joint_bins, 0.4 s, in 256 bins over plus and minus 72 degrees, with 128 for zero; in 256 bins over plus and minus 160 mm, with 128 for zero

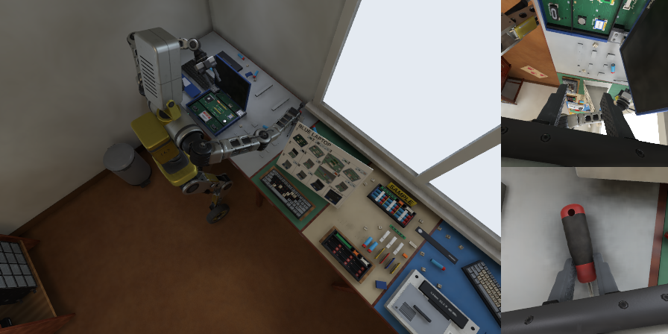R joints 69 15 -81 30 82 -46 -11, 684 -183 21, 43 19 -88, 41 -91 0, 27. L joints 119 75 -119 118 135 -59 118, 369 187 259, 0 -71 -70, 100 0 0, 48. Torso joints 398. Base. Camera -53 -726 1268, 23 34 -91, 79 -61 -2

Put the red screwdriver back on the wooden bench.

127 126 129 123 129 129 124 0 128 128 128 128 128 128 128 112 128 128 128 128
